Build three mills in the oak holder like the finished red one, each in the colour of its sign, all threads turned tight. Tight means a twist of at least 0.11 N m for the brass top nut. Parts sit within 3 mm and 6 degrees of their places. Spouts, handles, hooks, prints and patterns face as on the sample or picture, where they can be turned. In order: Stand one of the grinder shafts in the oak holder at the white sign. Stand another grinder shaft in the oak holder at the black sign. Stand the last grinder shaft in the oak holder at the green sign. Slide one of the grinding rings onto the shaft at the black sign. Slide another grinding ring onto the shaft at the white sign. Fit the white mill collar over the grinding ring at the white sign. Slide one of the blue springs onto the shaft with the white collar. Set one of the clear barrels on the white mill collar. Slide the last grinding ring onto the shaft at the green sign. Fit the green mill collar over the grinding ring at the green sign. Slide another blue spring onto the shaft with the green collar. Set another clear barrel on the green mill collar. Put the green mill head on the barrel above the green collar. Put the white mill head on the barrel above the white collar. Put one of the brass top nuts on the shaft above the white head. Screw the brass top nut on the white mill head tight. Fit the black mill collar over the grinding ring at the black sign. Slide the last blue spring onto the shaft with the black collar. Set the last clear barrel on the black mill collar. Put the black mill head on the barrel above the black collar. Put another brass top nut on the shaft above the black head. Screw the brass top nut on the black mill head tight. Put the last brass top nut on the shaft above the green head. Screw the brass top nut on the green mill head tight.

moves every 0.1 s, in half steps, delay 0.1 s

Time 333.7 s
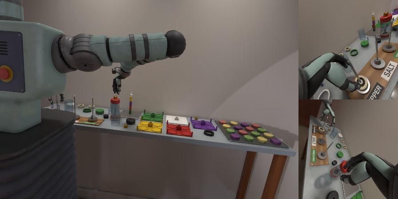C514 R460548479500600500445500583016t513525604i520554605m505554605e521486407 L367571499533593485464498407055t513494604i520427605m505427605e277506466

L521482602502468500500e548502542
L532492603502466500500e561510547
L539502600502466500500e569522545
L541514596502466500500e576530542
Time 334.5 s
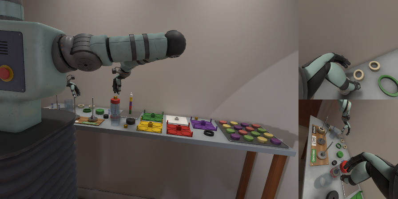C514 R460548479500600500445500583016t513525604i520554605m505554605e521485407 L381575539537593502510499400055t513494604i520427605m505427605e302514481

L508548513502482500500
L500526500
hold
hold
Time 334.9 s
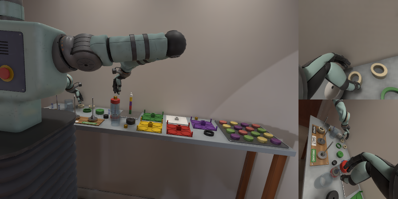C514 R460548479500600500445500583016t512525604i520554605m505554605e521485407 L384585545536593508523499403055t513494604i520427605m505427605e311522482

hold
hold
hold
L500514498
L499528496
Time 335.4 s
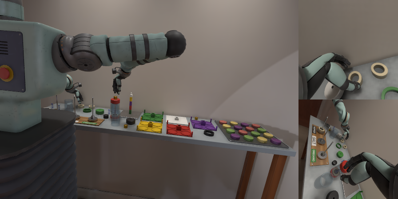C514 R460548479500600500445500583016t513525604i520554605m505554605e521486407 L384586545536593508523500403055t513494604i520427605m505427605e311522482

L499532496
L497530496
L497518496
hold
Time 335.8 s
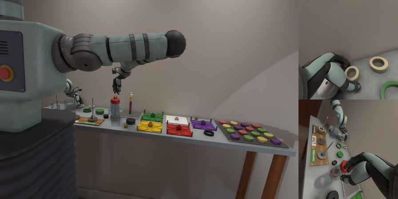C514 R460548479500600500445500583016t512525604i520554605m505554605e521485407 L384593544536593508523500403055t513494604i520427605m505427605e313527480

hold
Lt500496500i500503500m500503500
Lt500494500i500506500m500505500
hold
Lt500495500i500505500m500505500
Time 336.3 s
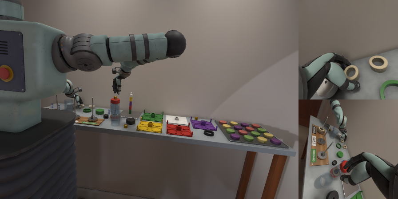C514 R460548479500600500445500583016t512525604i520554605m505554605e521485407 L384593544536593508523500403048t513491605i520431605m505430605e313527480

Lt500496500i500505500m500505500
Lt500496500i500505500m500505500
Lt500496500i500505500m500505500
Lt500501500i500499500m500505500
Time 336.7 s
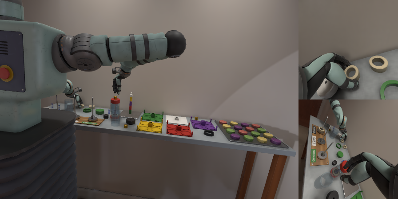C514 R460548479500600500445500583016t513525604i520554605m505554605e521485407 L384593544536593508523500403039t513488605i520436605m505437605e313527480

Lt500498500i500501500m500501500
Lt500493499i500502499m500501499
Li500503500
Lt500495500
Lm500502500
Lt501496500m500503500
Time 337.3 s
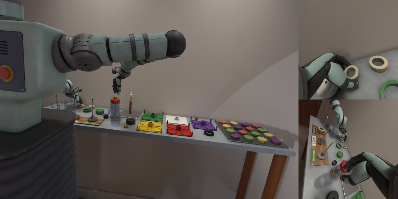C514 R460548479500600500445500583016t513525604i520554605m505554605e521485407 L384593544536593508523500403038t512487605i520436605m505436605e313527480

hold
Lt501495499
hold
L498498498t500494499
